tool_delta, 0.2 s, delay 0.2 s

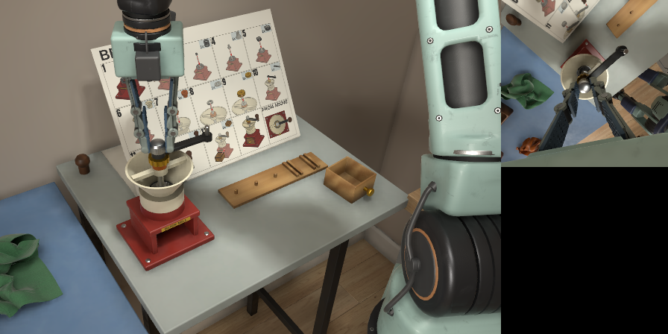R -128 460 650, 0 100 0, 99 0 11, 24. Base. Camera 679, 3 62 79, 100 -5 0

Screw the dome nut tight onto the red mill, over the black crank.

R499501502499500600491 B500500500
